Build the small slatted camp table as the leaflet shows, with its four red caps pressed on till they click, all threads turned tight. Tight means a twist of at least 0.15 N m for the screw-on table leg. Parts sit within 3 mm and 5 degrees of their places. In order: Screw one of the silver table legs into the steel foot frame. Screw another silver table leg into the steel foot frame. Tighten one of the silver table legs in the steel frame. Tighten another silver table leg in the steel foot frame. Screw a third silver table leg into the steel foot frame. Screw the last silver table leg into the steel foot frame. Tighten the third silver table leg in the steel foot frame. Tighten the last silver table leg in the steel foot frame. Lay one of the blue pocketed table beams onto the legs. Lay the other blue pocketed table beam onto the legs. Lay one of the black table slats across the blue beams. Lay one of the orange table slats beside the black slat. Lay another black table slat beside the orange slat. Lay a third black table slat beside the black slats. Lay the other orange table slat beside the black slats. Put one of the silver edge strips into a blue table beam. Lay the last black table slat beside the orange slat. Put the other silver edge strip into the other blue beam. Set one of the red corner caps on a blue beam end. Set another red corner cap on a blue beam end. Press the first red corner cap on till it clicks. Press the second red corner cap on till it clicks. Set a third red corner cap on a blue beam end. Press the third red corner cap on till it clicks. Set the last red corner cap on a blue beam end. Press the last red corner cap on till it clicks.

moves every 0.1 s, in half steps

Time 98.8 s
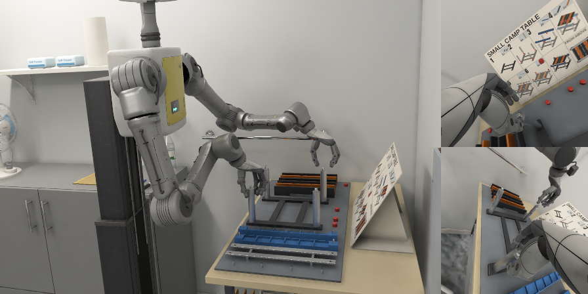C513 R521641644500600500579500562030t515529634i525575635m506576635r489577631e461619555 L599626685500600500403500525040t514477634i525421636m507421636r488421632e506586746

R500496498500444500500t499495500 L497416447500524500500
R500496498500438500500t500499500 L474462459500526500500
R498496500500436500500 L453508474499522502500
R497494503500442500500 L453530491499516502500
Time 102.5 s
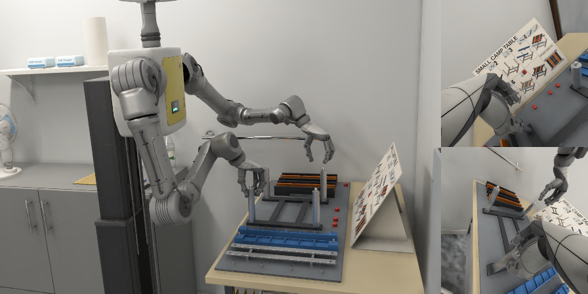C513 R522641644500600500585500553018t515531634i528567635m505565634r489563631e458620559 L591621676500600500411500545039t514477634i525422636m507421636r489421632e506583749

Rm500502500r500502500
Rt500497499i500505500m500506500r500506500
Rt499494500i499508500m501511501r500512500
Rt498490500i498510500m501513501r500512500
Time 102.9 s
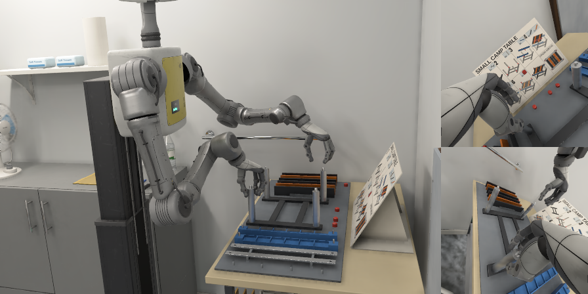C513 R522641644500600500585500553027t515528633i528572635m505571635r489569631e458620559 L591621676500600500411500545039t514477634i525422636m507421636r489421632e506583749

Rt499493501i497507501m501508501r500510500
Rt500497500i498503500
R498490499 Lt500499501i500501500m500502500r500502500
R498466499t500501500 Lt500496499i500504499m500502499
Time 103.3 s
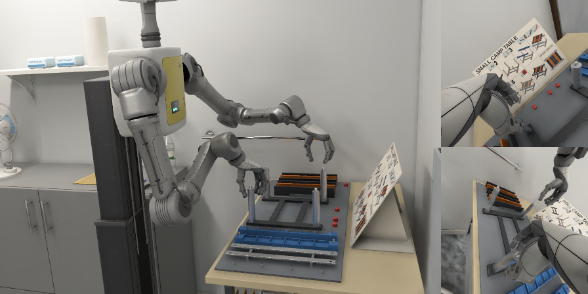C513 R522640644500600500585500553041t514522634i525579636m506579635r489579631e459620559 L591621676500600500411500545039t514477634i525422636m507421636r488421632e506583749

R508448492 Lt500501500i500501500m500501500r500501500
R542454469500502500500 Lt500501500
R573474443500506500500e556480466 L492500494500504500500t500501500
R587492417500508500500e554474435 L476506477500514500500
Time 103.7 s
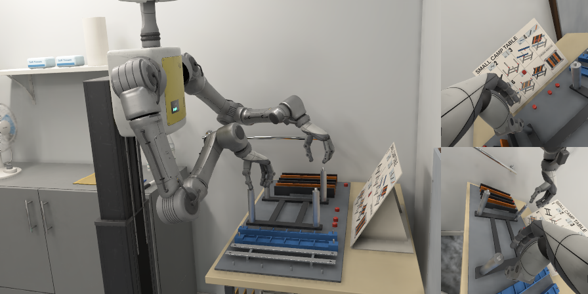C513 R530632638500600500586500552040t514522634i525579635m506579636r489579631e466618557 L590621676500600500411500546038t514477634i525423636m507422635r489422632e506583749

R584504395500508498500 L454514456500528500500t500499500
R572508384500508498500 L429520437500542498500
R561508378500508498500 L414526424500554498500
R554508376500508498500 L407532416500560500500
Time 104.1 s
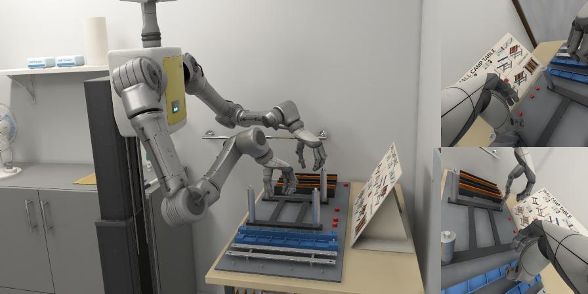C513 R546634615500600500588500547040t514522634i525579635m506579636r489579631e470613541 L578626664501600500427500568037t514476634i525423636m507422635r489422632e504584750

R549508373500508500500 L412540408500562502500
R540510367500508500500 L422548402499564502500
R528510370500508498500 L431556395498566500500
R513508386500508498500 L443560392498566500500
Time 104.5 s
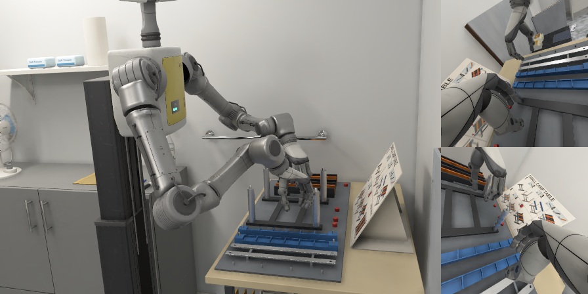C513 R555636588500600500591500542040t514522634i525579635m506579636r489579631e466607524 L562636645500600501465500594037t514476634i525423636m507422635r489422632e510586744

R500504407 L451566393500564500500
R494502434500504500500 L457570393500562500500
R495502456 L463570398498560500500
R497500480 L470562413498552500500
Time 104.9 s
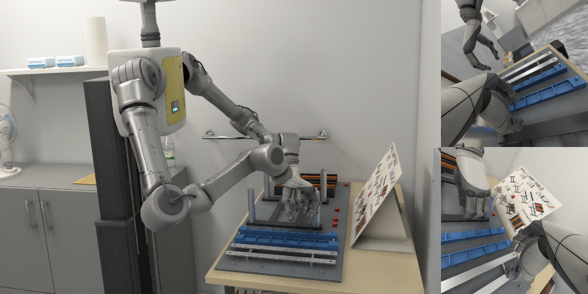C513 R555637573500600500592500539040t514522634i525579635m506579636r489579631e460603515 L553651623501600501509499600037t514476634i525423636m507422635r489422632e523589726

L478552433498538500500
L484542459498524500500
R497498503 L491532482500512500500
L497516495
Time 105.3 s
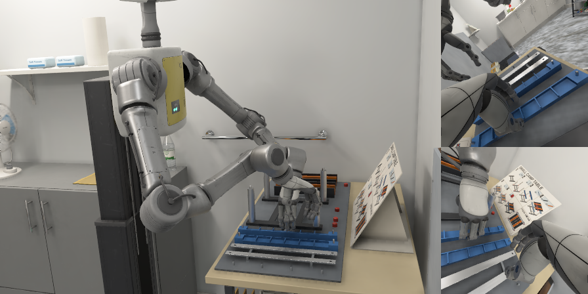C513 R555637572500600500592500539040t514522634i525579635m506579636r489579631e460603515 L550660613500600500529500596037t514476634i525423636m507422635r489422632e527590715

L498504500
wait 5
R499498502 L499498502
hold
R497498503
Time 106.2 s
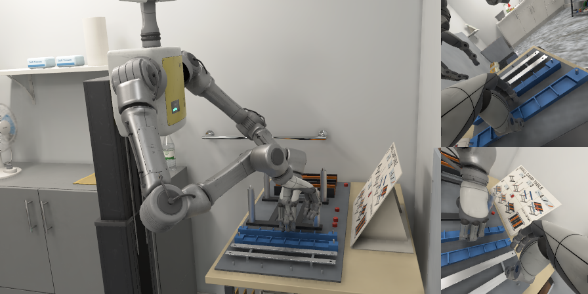C513 R555637573500600500592500539040t514522634i525579635m506579636r489579631e460603515 L550661613500600500529500596037t514476634i525423636m507422635r489422632e527591714

hold
hold
L497516503i500502500m500501500r500501500
L497532503t500497500i500505500m500505500r500505500
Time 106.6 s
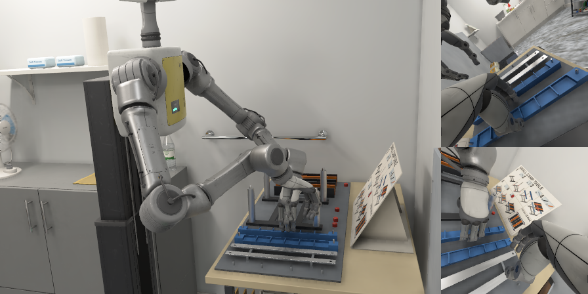C513 R555637573500600500592500539040t514522634i525579635m506579636r489579631e460603515 L550662613500600500529500596037t514476634i525423636m507423635r489422632e527591714

L497536503498500500500t501496500i500506500m500505500
L498524500i500506500m500505500r500506500
L498514500t501497501i500500499m500506500r500506500
Lt500501501m500506500r500506500
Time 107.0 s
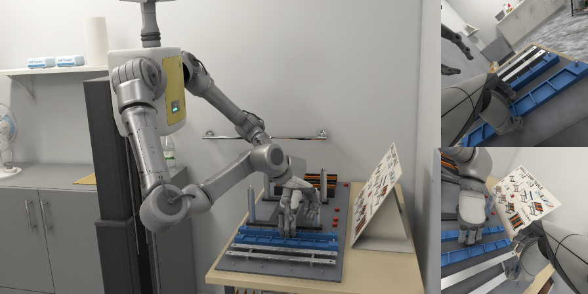C513 R555637573500600500592500539040t514522634i525579635m506579636r489579631e460603515 L550668613500600500529500596028t515473634i525429636m507429636r489429632e526593713

Lt500499500i500502500m500501500r500501500
Lt501488497i499508499m500501499r500502499
Lt502477493i499513497m500503497r500503499
Lt503473491i499514496m500506497
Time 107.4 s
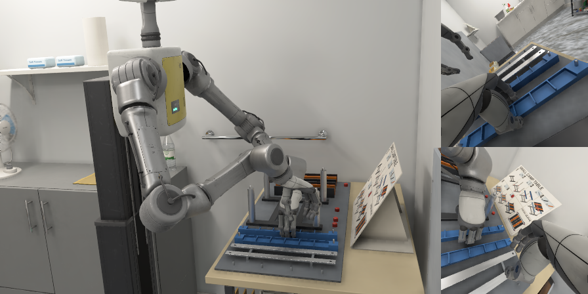C513 R555637573500600500592500539040t514522634i525579635m506579636r489579631e460603515 L550668613500600500529500596026t515472634i525430635m507430635r489430632e526593713

L498496500t502474492
L498490500t502474492i498515496m499508498r500504499
L498482500t502475492
L498470500t502474492i498515495
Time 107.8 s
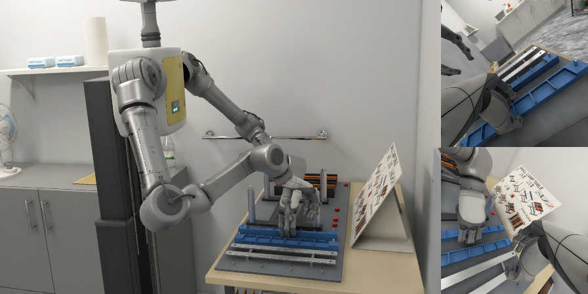C513 R555637573500600500592500539040t514522634i525579635m506579636r489579631e460603515 L550667613500600500529500596025t515471634i525431636m506430635r488430632e526592713

L498462500t502474492
L498456500t502474492
L500456500t502474491m500507497
L500472502t502474491r500504499
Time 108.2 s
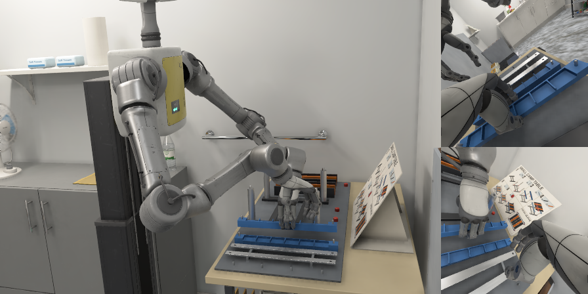C513 R555637573500600500592500539040t514522634i525579635m506579636r489579631e460603515 L550659613500600500528500596025t515471634i525431636m506431635r488431632e528590716

L498488500t502474491
Lt502474491
Lt502474492
Lt502474492
Lt502474492
Lt502474491
Lt502474491
Rt500501500i500499500m501498500r500499500 L500494500t502474492m500506498
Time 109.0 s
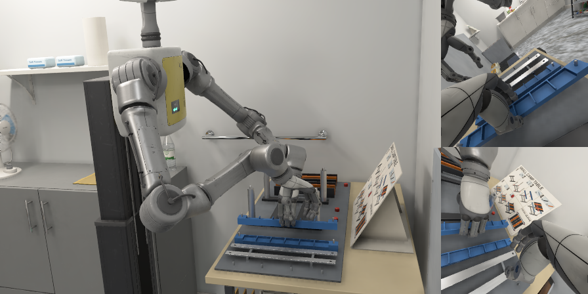C513 R555637573500600500592500539040t514522634i525579635m506579636r489579631e460603515 L550658613500600500529500596025t515472634i525431635m506431635r488431632e528589716

Rt500504500i499498500 L510472498500490500500t502474492
Rt501514498i499493499m500496499 L523446494500478500500t502474492
Rt500501500i500499500m500499500 L539418491500466500500t502474491
Rm500501500 L551398488500458500500t502474491
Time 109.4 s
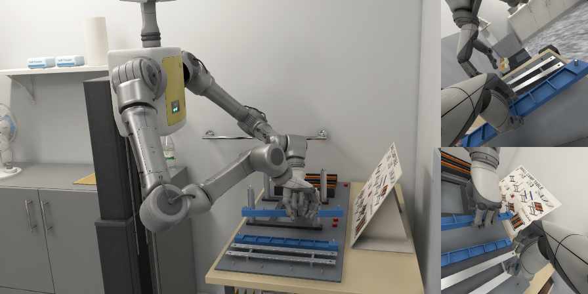C513 R555637573500600500592500539030t515529633i525575635m507576635r489578631e460603515 L556645611500600500511500599025t515471634i525431635m507430635r488431632e529588717

L556384486500452498500t502474491
Rm500501500 L561380487500450498500t502474492e515490486
L564384493500448498500t502474492r500505498
L567394504500446500500t502474492
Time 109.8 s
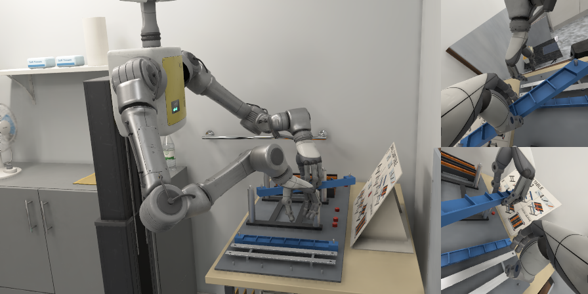C513 R555637573500600500592500539036t514525634i525577635m507577635r489578631e460603515 L569622609500600499474501597025t515471634i525431635m507430635r488431632e532585715

L570414524500446500500t502474492
L577434545500448498500t502474492r501504499
L581460569500448498500t502474491
R499500504 L580484590500448500500t502474491r500503499
